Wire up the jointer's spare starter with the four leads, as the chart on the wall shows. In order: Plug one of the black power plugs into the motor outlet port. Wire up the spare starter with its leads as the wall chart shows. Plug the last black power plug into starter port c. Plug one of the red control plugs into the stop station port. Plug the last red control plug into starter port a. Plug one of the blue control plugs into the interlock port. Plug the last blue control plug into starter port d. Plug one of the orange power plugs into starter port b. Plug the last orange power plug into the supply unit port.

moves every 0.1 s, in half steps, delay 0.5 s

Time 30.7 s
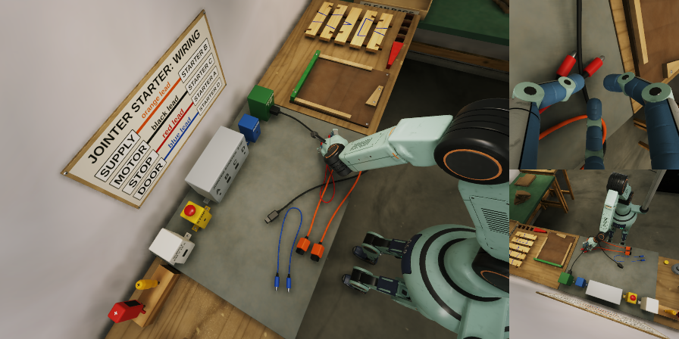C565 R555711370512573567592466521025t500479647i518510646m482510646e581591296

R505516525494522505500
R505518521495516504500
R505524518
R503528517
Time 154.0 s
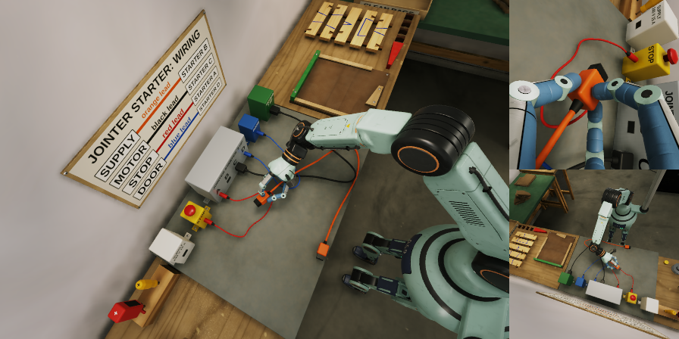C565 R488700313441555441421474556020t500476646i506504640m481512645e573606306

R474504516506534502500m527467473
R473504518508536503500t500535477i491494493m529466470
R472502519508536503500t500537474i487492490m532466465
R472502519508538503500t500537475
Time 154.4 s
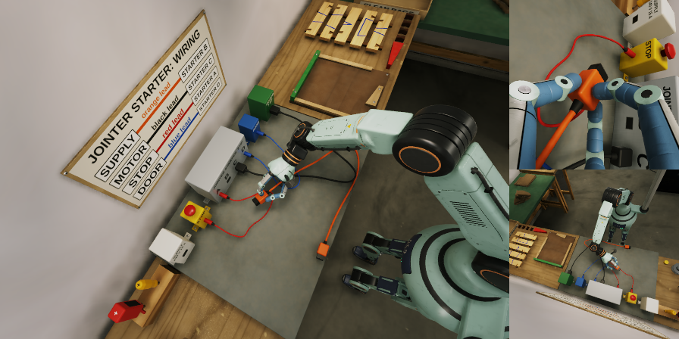C565 R486700315435555448427472562020t500476646i506504640m481512645e573604305

R473504518507538505500t500535477i488492491m531466466
R471504517507538505500i488492492
R470506518506536502500
R471510517506536502500
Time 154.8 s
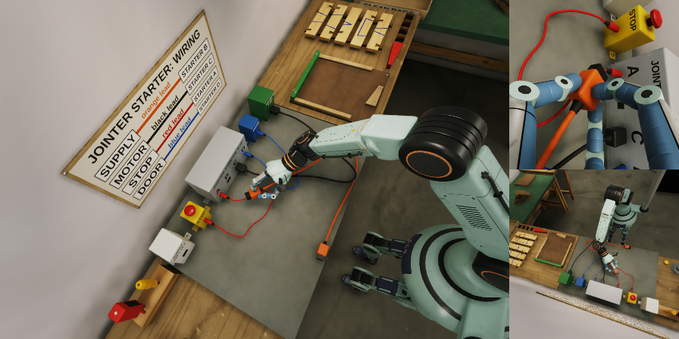C565 R479701319423556469446468577019t500476646i505503639m481512645e573601301

R474516513508538503500
R476524510508538503500
R481530506507536505500t499535477i489493492
R485532504507538505500
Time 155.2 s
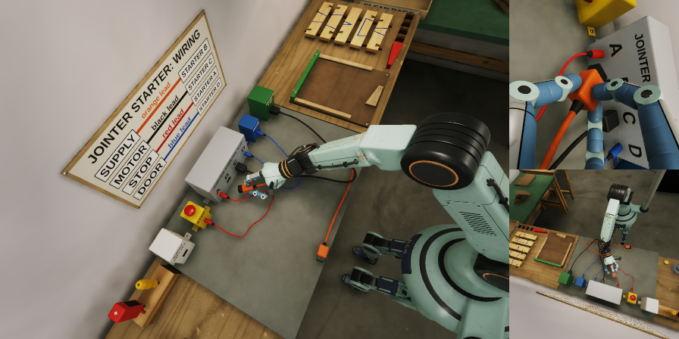C565 R473701324416555494469463588019t500476646i505503639m481512645e571600296

R488534504508538503500
R491532503508534503500
R493524503506526502500t499535477i490493493
R496516499504518501500
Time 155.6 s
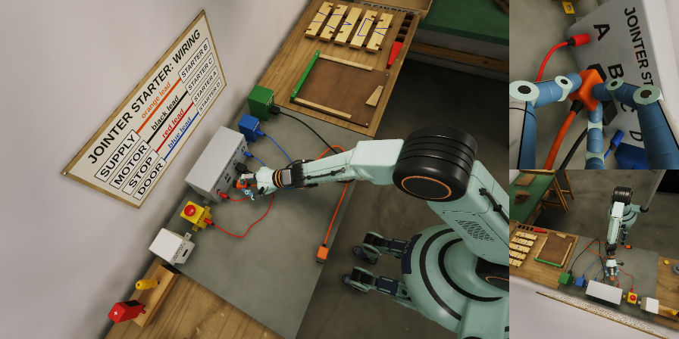C565 R468706327417552519494458591019t500476646i505503639m481512645e566603291

R497506501
hold
R499500502500502500500
R500500500
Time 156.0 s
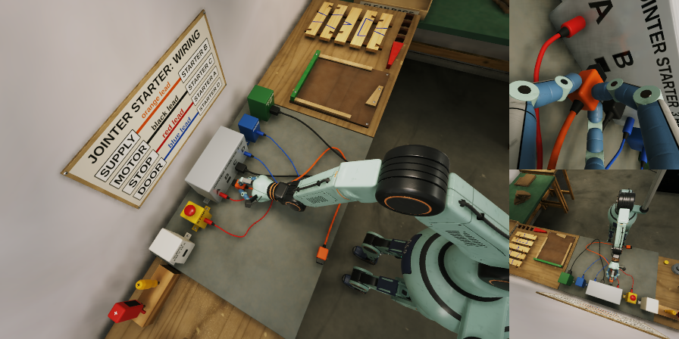C565 R466713328423550541517454587019t500476646i505503639m481512645e559608286

hold
R499500502t499535477i491493494m532467467
R488500506
R480500511501500498500
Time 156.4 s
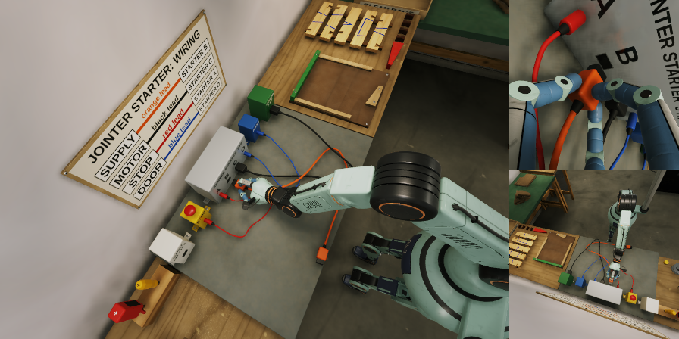C565 R466714329425549544520454586019t500476646i505503639m481512645e558609285

R480500511502500497500
R483500510
R485500507
R487500508
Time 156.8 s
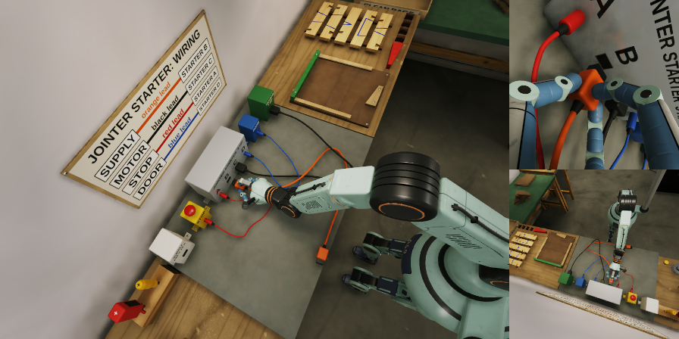C565 R465714329425549544520454586019t500476645i505503640m481513645e557610285

R484500509
R483504510
R480504511t499536477i492493495
R480504511
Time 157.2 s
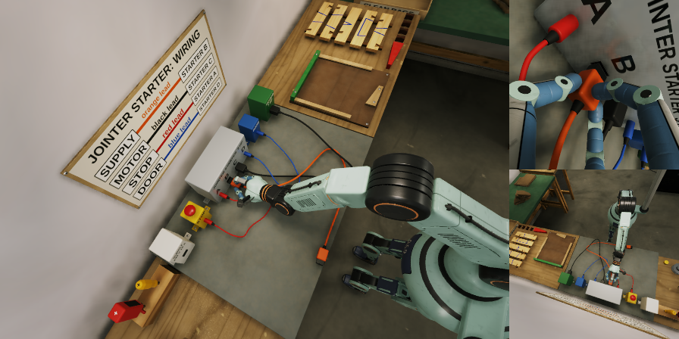C565 R461714331426550545520452586019t500476646i505503640m481513645e556612286

Rt499536477i493494496
R484504509t500534479i478488480m537477469
hold
hold
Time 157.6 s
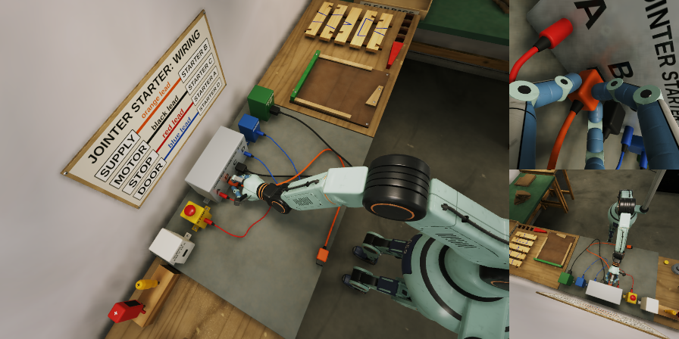C565 R459714332426550545520452586019t500476646i505503639m481512645e555614286

hold
R495502504t500526486i483490486m529480479
R500502500t500509496i494496496m511492495
R501500498t500499500i501500500m499500500
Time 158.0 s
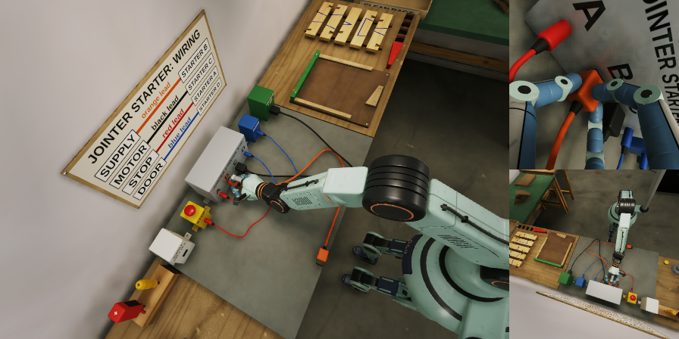C565 R458714333426550545520452586018t500477645i505503638m482514645e555614287

R501500498t500499500
R507500497499498502500
R515498493496498502500
R525496488493496500500
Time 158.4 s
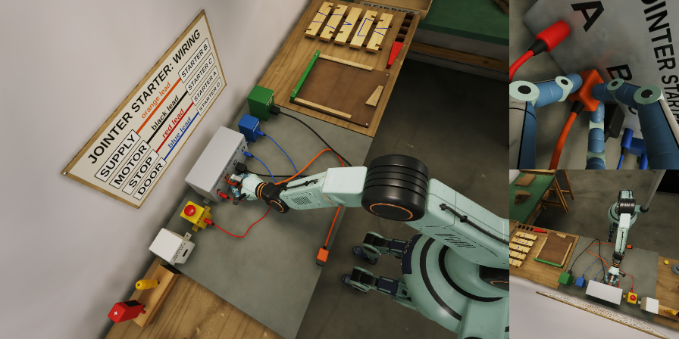C565 R458714333426550545520453586019t500476645i505503639m482514645e555614286

R532492486493494500500t500498501i508505508m496497501
R528492488494496501500
R516492491i505503506m497499501
Rt500507498i496498498m509495497
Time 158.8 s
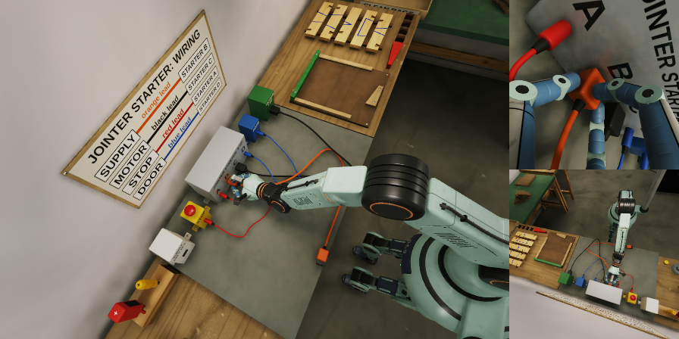C565 R459714332425550543520454587022t500474646i506503639m480516646e556613287

Rt500522491i478487484m526485486
Rt500504501i497498501m503498501
Rt500499503m498501504
Rt500497504m496503505
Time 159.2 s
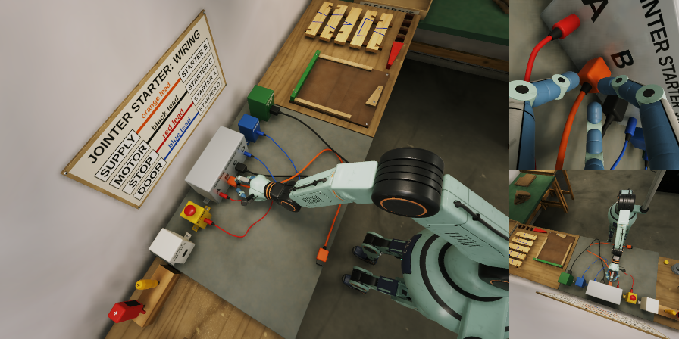C565 R465712329424551539517457589030t500473647i513507646m477513646e559608287

Rt500503501m501500502
Rt500505500m504498500
Rt500505500m504498500
Rt500505500m505498500
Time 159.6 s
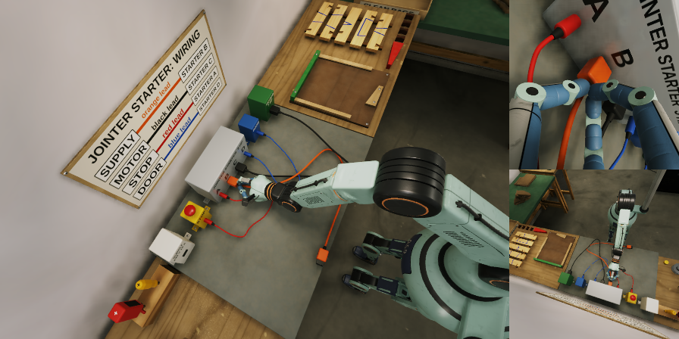C565 R465712329424551539517457589011t500482646i506503644m486507645e559608287

Rt500506497i492496495m508496496
Rt500515492i481489487m519489488
Rt500504498i494497497m506496497
Rt500505499i494497497m506497497
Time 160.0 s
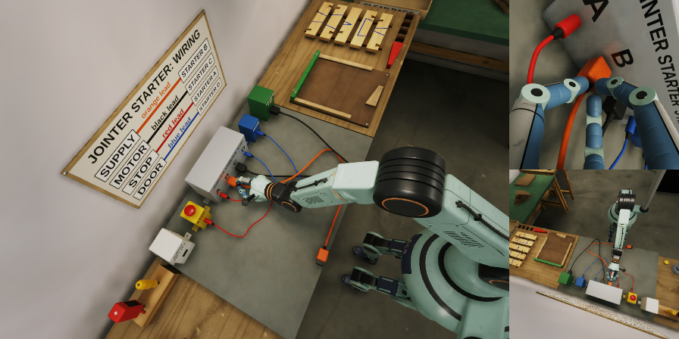C565 R465712329424551539517457589009t500486647i509505647m488507647e559608287

R496504502t500500501i499500500m501500500
R493506503
R492506504t500498501i503502502m498502502
R491504506i503502501m498501501
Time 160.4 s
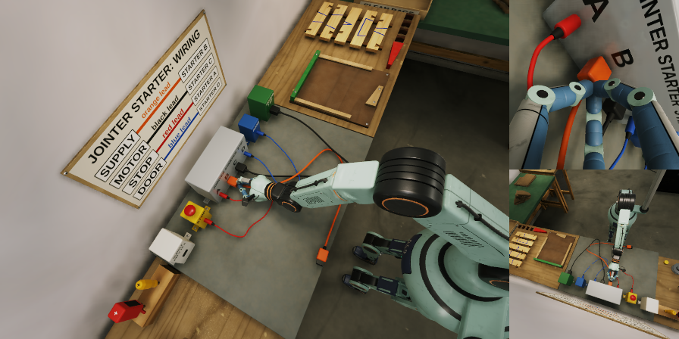C565 R465712329424551539517457589000t500491645i506502645m493503645e559608287

R487502508t500500501i502502501
R482500509
R476500513m498501501
R475502515m498501502
R474502516
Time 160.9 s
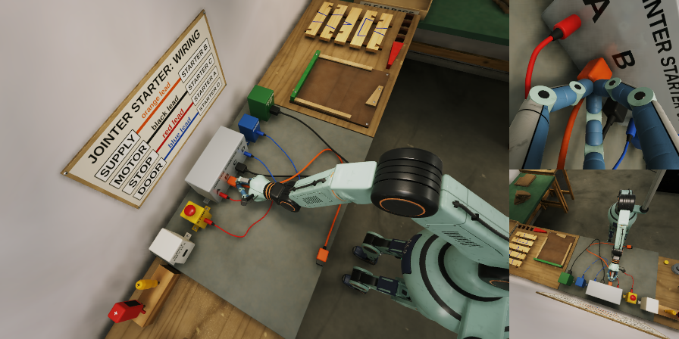C565 R464713330424551539517457589002t500490646i508504646m493505646e558610287

hold
hold
R482502509m497502503
R489502505
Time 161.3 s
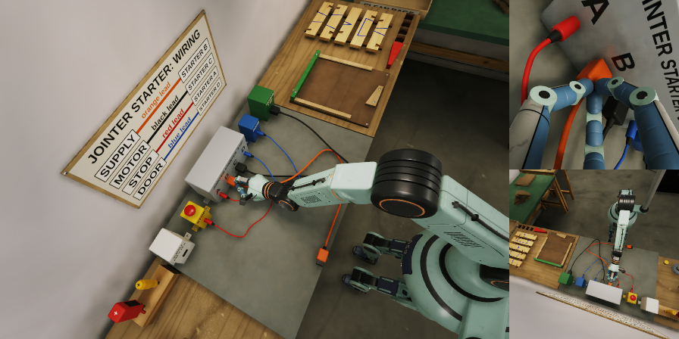C565 R463713330424552539516458589003t500490647i509505647m492504645e558610287

R497502501m497503503
R504502498t500494500i505503500m491506503
R504502498t500487499i510505500m484510503
R504500498t500489500i509505500m488507501
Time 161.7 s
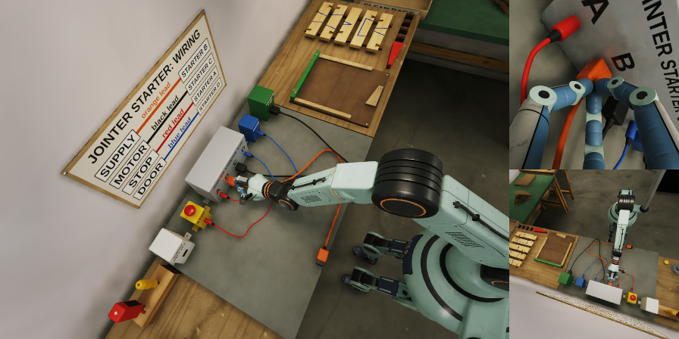C565 R463713330424552539516458589003t500490647i509505647m492504645e558610287

Rt500495500m496503499
Rm501499498
R508494496
R517484490t500495500i505503500m497502499
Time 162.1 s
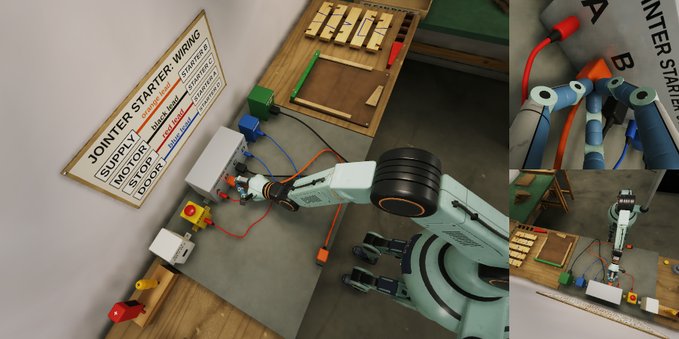C565 R463713330424551539517457589011t500487647i511506647m488507648e558609287

R531474483t500494500m495503500
R539470479
R536472479m498501500
R527480485
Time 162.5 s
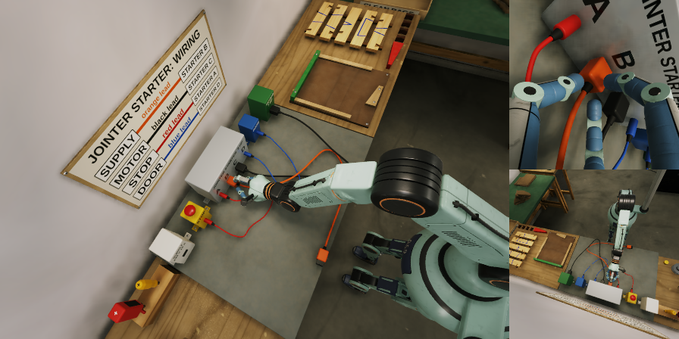C565 R464713330424551539517457589027t500479647i518510647m481511647e559608287

R515492493
R504498498
hold
hold
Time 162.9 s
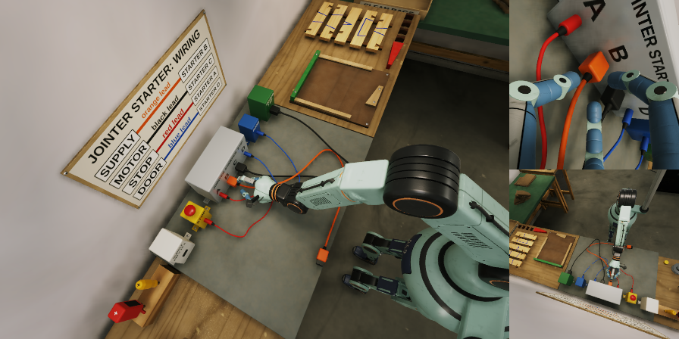C565 R471707326424551539517457589037t500473647i523513647m477513647e564601284

R508496496500494500500t500495500i504503500m496502500
R518492488501488498500
R534486480501478498500
R547484471501470496500m498501500
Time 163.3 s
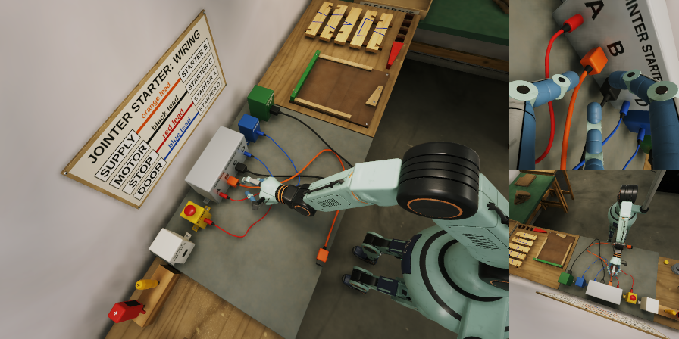C565 R474706324424551539517457589037t500473647i523513647m477513647e565599284

R553486466501466496500
R557490464501462496500
R558496462501460496500
R558500462501460496500
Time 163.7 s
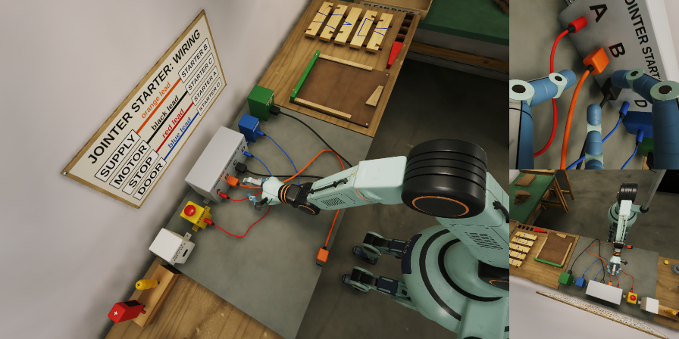C565 R478704322421551532508457590046t500468647i526516647m474515647e568596285

R556502461501462496500
R556502461501462496500
R555500463501462496500
R558500462501460496500
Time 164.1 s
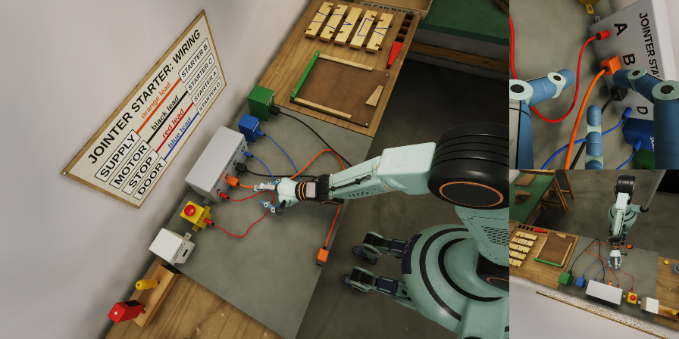C565 R490702313416554511483456588047t500468647i527516647m473516647e577590287

R557502464501462496500
R555500463501462496500
R553500462501462496500
R555500463501460496500
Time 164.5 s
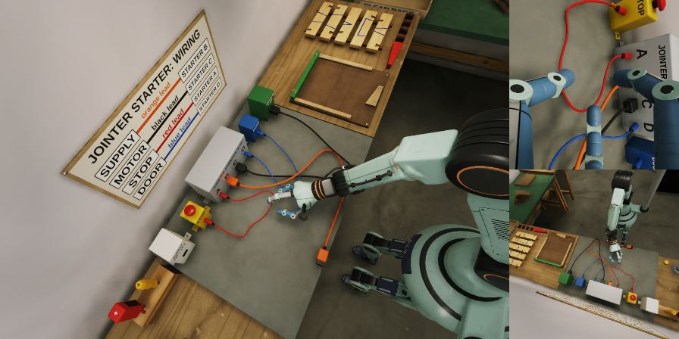C565 R502702305418556488458456579047t500468647i527516647m473516647e582587290

R556502461501460496500
R555502463501462496500
R553506462501462496500
R552512463501460496500
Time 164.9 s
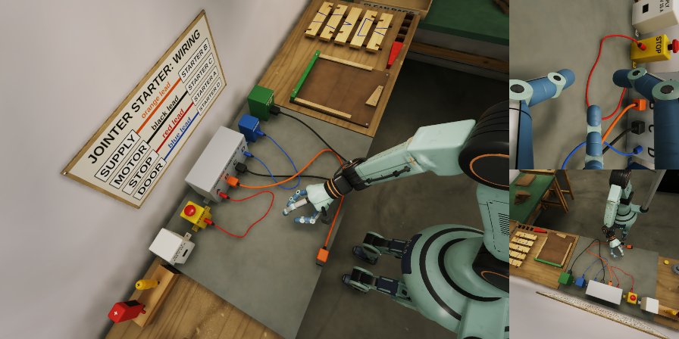C565 R514702296426559467437457565047t500468647i527516647m473516647e587585292

R548524465501462496500
R546532466502462497500
R542538468502462497500
R537540472501464496500
